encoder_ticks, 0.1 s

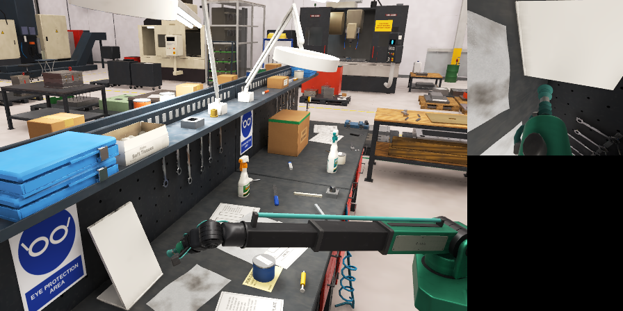R joints -39 100 248 222 -38 -61 -58, 927 588 152, 81 -4 -59, 58 27 77, 40. Torso joints 491. Camera 338 1439 837, 37 -87 -32, -92 -39 1
1599,3186,248,222,1612,1354,1384,40,491

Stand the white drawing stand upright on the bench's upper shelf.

1602,3164,265,239,1530,1446,1414,40,491
